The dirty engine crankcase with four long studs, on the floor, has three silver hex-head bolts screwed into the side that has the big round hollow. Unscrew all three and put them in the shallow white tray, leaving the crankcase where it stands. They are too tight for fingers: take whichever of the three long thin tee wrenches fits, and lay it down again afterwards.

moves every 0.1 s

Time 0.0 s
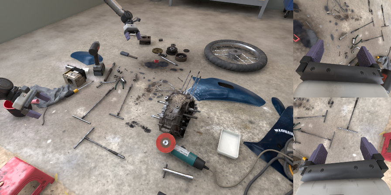C543 R379652395573568503497508400094e294570431 L479646574532567433425476439094e407555609

hold
L496499496500503499500
R498500500499499501496 L490498489500508497492
R496500501497497503500 L479496478499516495500
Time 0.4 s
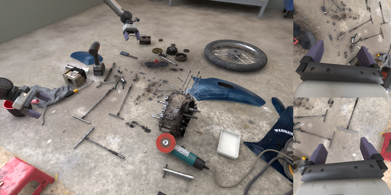C543 R379652395572569503498507400090e294569431 L476645571529566431419478445091e407555609

R494499501496496505492 L468494466498524492485
R492499500494496507500 L459492458498530489500
R490499499493495509494 L455491456496532488494
R489499499491493510500 L455489458495532487500
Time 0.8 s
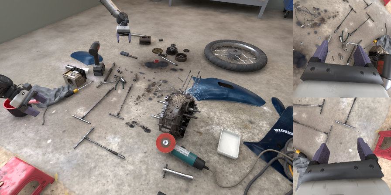C543 R375651395564577502505498400079e291568430 L459642554507560421402491485073e403555611

R488498499489493511494 L454488459493532487493
R487497498488494512500 L454486460492531486500
R486497497487495512494 L452485462490531486494
R486496494486496512500 L452484463489530485500
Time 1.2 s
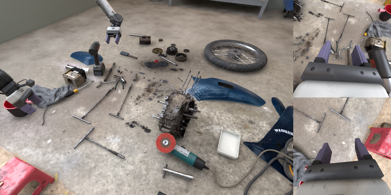C543 R370650394550586492516481403067e289567435 L438636537480552417406513530060e399555610

R485494492485496512494 L452484464487529485493
R487492490484497511500 L452483466486529485500
R488491490483498510493 L452482467485528485494
R488490490483499509500e503500526 L453481469484527485500
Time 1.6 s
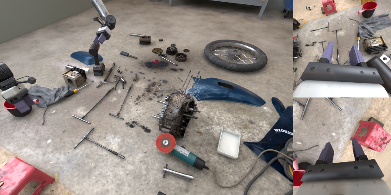C543 R364647390537589473524462410054e290568445 L418628523457542420431542559047e396557609

R488488489482499508496e503500526 L452480470482526485493
R489487489482499507500e506500527 L451479471480526485500
R491487489483499506497e508501528 L450477471478526485493
R493488491485500505500e509501524 L451476472477526485500
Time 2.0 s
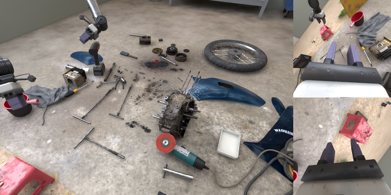C543 R360641385529583452530444423047e292568456 L397619511436531430468572561033e394561605

R495490492488500503500 L452476474477524485497
R496492494491500502500 L460480480480520488500
R497495496494500502500 L475487487487512493500e477510485
R498497498496500501500 L490495495495505497500e467509485
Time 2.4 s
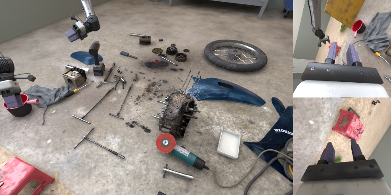C543 R359638383527577442532436430047e294568462 L383612503424526440493589546030e389565599

L497499500e477504491
hold
hold
hold
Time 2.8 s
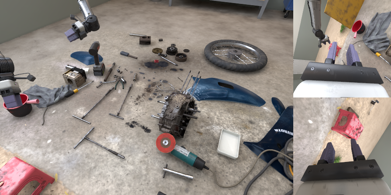C543 R358638383527577441532436430047e294568463 L383612504424526440494588546030e383566597

hold
hold
B503500497
B508500493
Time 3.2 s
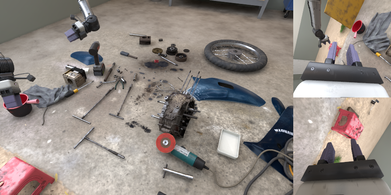C543 R357638383526577441531436430047e295568463 L382612503424526441494588546030e384566597

R502500500 B515500489
B521500484
B527501480
B532501475
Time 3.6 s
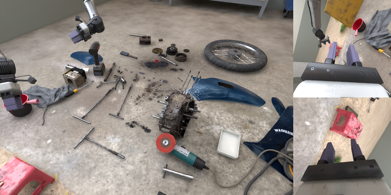C543 R361638379523577440528436429047e300568462 L392612498421526444496588547030e396566592

B537501471
B543503468
B548505464
B552506461
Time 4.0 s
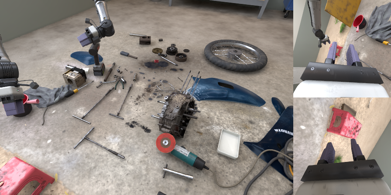C543 R365638371517577438520436426047e313568460 L408612487416526453501588547030e420566581

B557507457
B560510455
B564514453
B567516451
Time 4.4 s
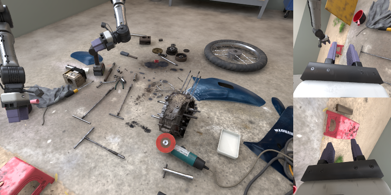C543 R374638362509577436510436424047e334568458 L432612471410526464507588546030e456566563

B568519449
B569522448
B570525447
B570528447
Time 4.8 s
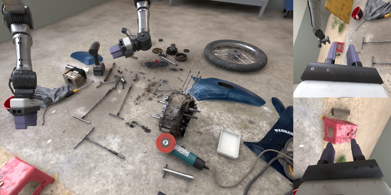C543 R385638354499577436498436423047e359568454 L459612452406526479514588545030e495566540

B569531446
B567534447
B564536448
B561537449
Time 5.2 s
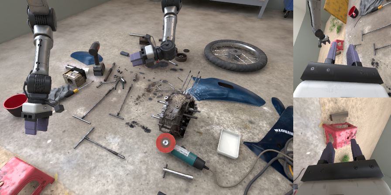C543 R398638349489577437486436425047e387568451 L487612434404526493521588542030e535566514

B557537450
B553537452
B549537455
B544537458
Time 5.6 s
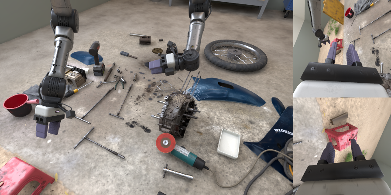C543 R408638346481577438477436427047e413568448 L506612420404526505526588539030e569566490

B539536461
B535533464
B531529468
B526527472
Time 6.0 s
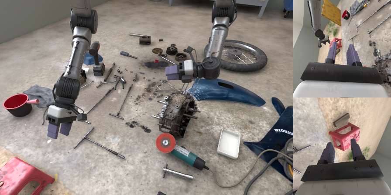C543 R419638345474577441469436430047e434568446 L526612407405526517531588536030e593566471

B521524476
B517520479
B513515484
B509511489
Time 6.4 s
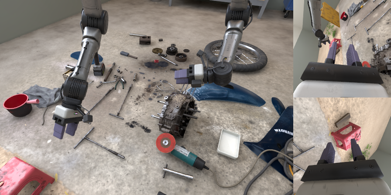C543 R424638346471577443465436432047e446568445 L534612401406526522533588534030e606566460

B505507493
hold
hold
hold
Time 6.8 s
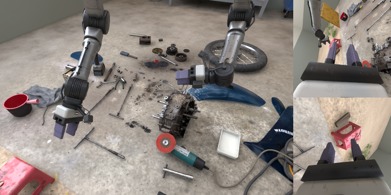C543 R424638346470577443464436432047e448568445 L534612401406526523533588534030e609566458

hold
hold
hold
hold
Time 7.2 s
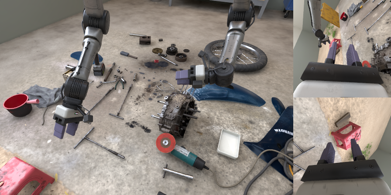C543 R424638346470577443464436432047e448568445 L534612401406526523533588534030e608566458

hold
hold
R500501500 L500501500
R500507500e500507500 L500506500e500507500
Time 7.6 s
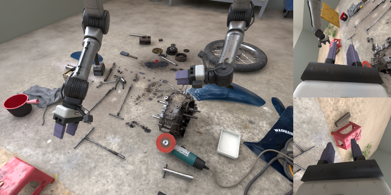C543 R424638346470577443464436432047e448568445 L534612401406526523533588534030e609566458

R500514500e500514500 L500514500e500514500
R500517500e500518501 L500518500e500518500
R500514500e500515501 L500514500e500515500
hold
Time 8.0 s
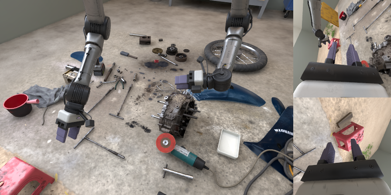C543 R424645346470577443464436432047e448574445 L534619401406526523533588534030e609572458

hold
hold
hold
hold
R503505509503500498500
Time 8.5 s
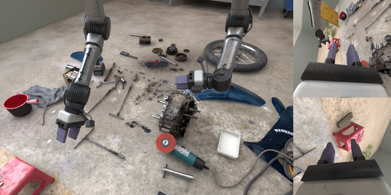C543 R424645346470577443464436432047e448574445 L534619401406526523533588534030e609572458

R506512520508500496500
R510521534514500493500
R513528545518500490500e484492510
R516533552521500489500e482492508
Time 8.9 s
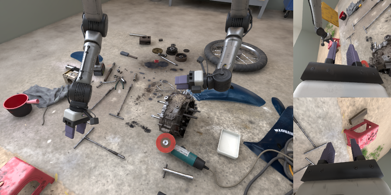C543 R428653359478588458459452422047e444572449 L534619401406526523533588534030e609573458

R516536552522500489500e484495503
R514542543520501490500e487502492 L500500500
R511548533518501491500e490510481
R508553522515500492500
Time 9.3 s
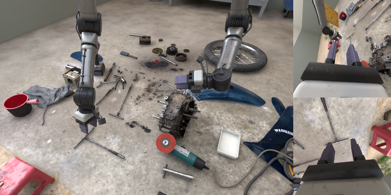C543 R434671377492599485453483413047e439572446 L534619401406526523533588534030e609573458

R505553515513500493500
R503542509509500495500
R502527506506500497500
R501513504
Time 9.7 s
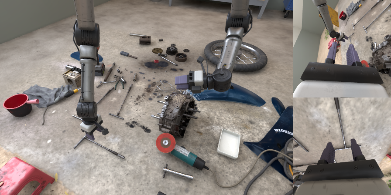C543 R436689382499600499453499412047e438579434 L534619400406526523533588534030e609573458

hold
R500500501
hold
R500502499500500500494
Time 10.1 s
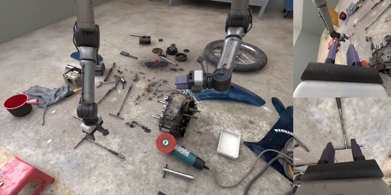C543 R436690383500600500453500412047e439579433 L534619401406526523533588534030e609573458

R500509498
R500519498500500499485
R500530498
R500535496500500500483
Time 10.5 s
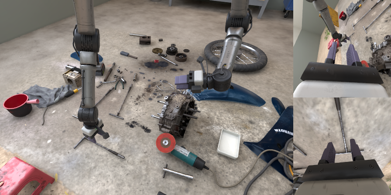C543 R436697382501600500453500412039e440582425 L534619401406526523533588534030e609573458

R500532496
R500524498
R500517500
R500511501
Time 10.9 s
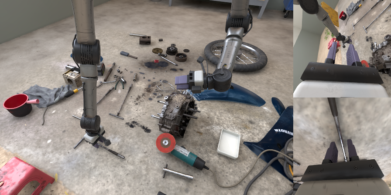C543 R436709381500600500453500412030e443586410 L534619400406526523533588534030e609573458

hold
R499501501
hold
hold
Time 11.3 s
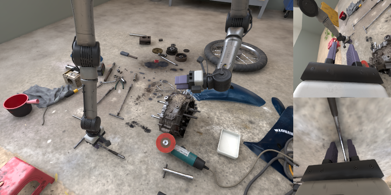C543 R436710381500600500453500412030e443586407 L534619401406526523533588534030e609573458

R500501500500500500494
R500503500500500500488
hold
R500501499500500500473
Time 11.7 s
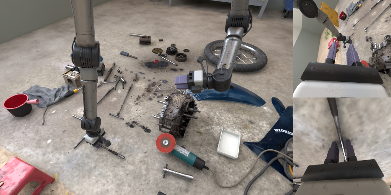C543 R436711381500600500453500412018e443587405 L534619401406526523533588534030e609573458

hold
hold
hold
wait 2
R500497501
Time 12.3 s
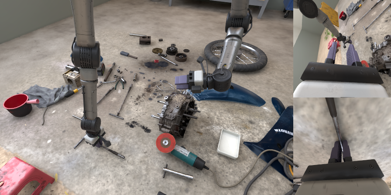C543 R436711381500600500453500412008e443587405 L534619401406526523533588534030e609573458

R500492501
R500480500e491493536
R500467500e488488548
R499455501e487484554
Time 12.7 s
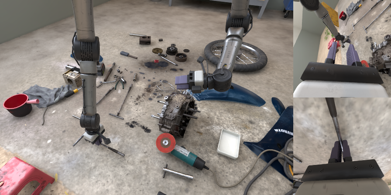C543 R436703381500600500453500412008e440584418 L534619401406526523533588534030e609572458

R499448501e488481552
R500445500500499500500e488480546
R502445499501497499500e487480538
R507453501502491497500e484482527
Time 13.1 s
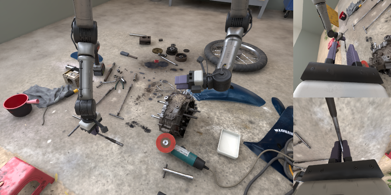C543 R436680381500600501455501411008e435575438 L534619401406526523533588534030e609572458

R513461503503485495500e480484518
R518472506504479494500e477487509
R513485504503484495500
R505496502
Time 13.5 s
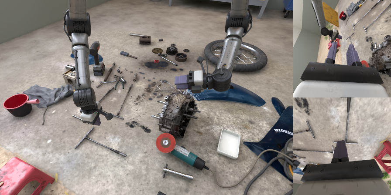C543 R442667383506600506477507403000e427570443 L534619401406526523533588534030e609573458

hold
R501500500500500500510
R500504499500501501508
R498511499499503501522
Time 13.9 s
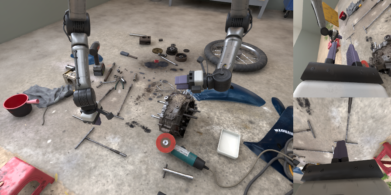C543 R442668383506600506477507403000e428570443 L534619401406526523533588534030e609573458

R497522498498506502500
R496532498498509503539
R497537498498510504500 L501500500
R497537498497510504539
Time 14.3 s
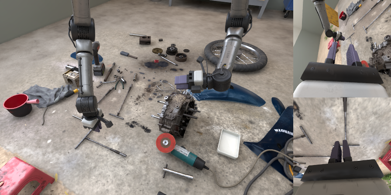C543 R440680382503600503466504406013e434576438 L534619401406526523533588534030e609573458

R497529498497508503500
R498520499498506502500
R498510500
R498504501
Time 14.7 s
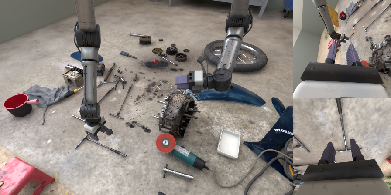C543 R440690382500600500457500410045e440579433 L534619401406526523533588534030e609572458

hold
R500500500
hold
hold
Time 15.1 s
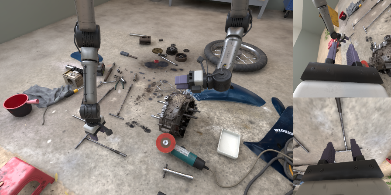C543 R439690382500600500458500409045e440579433 L534619401406526523533588534030e609572458

R499509500500500500495
R497519500500500500487
R496530499e501511470
R496535498500501500490e502513460
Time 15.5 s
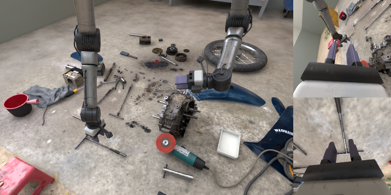C543 R438697382500600500458500409032e440582426 L534619401406526523533588534030e609572458

R496532497
R498525498
R499517500
R500510502
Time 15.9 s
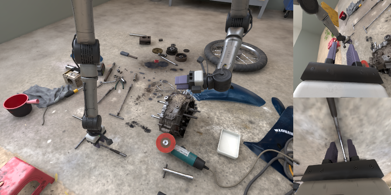C543 R438709381500600500457500410030e442586410 L534619401406526523533588534030e609572458

R499505502
hold
hold
hold
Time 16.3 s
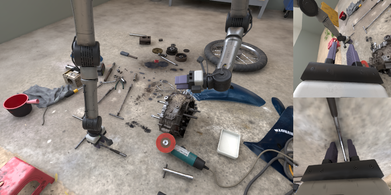C543 R437710382500600500457500410030e443586407 L534619401406526523533588534030e609572458

hold
hold
R500501500500500500494
R500502500500500500488
hold
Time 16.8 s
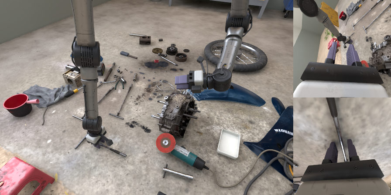C543 R437710382500600500457500410030e443586406 L534619401406526523533588534030e609572458

R500501500500500500470
hold
hold
hold
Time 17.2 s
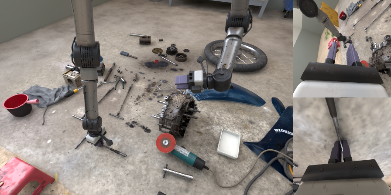C543 R437711382500600500457500410008e443586406 L534619401406526523533588534030e609572458

hold
hold
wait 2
R501497500
R501492500
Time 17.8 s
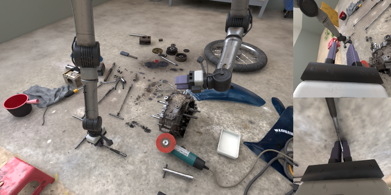C543 R438710381500600500457500410008e443586406 L534619401406526523533588534030e609572458

R500480500
R499468501
R499455502
R499447501e486481552
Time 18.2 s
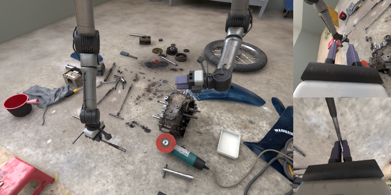C543 R438698382500600500457500410008e440582425 L534619401406526523533588534030e609572458

R500444500500499499500e485479545
R502446499501497499500e485479537
R507453501502491498500e483482527
R514461504503484495500e479484517
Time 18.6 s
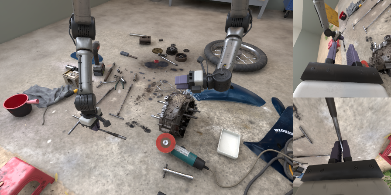C543 R439673382502600502465503406008e433573441 L534619401406526523533588534030e609573458

R519469507504478493500e475486508
R522474508505474492500
R523477507505472491500
R522478507504472490500
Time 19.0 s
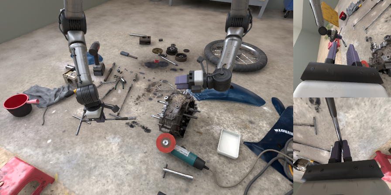C543 R448662385511599511503510401008e423568443 L534619401406526523533588534030e609572458

R522479507503472489500
R522479508502472488500
R521479508502472488500
R521479508501472487500e475494483
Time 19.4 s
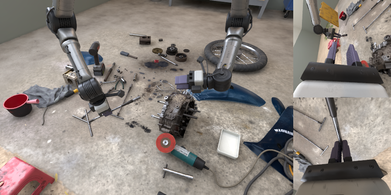C543 R458653389521596520545509411008e413565439 L534619401406526523533588534030e609572458

R522479507500473486500e477494482
R521480507500473486500
R520480507499473485500
R520481507498474485500
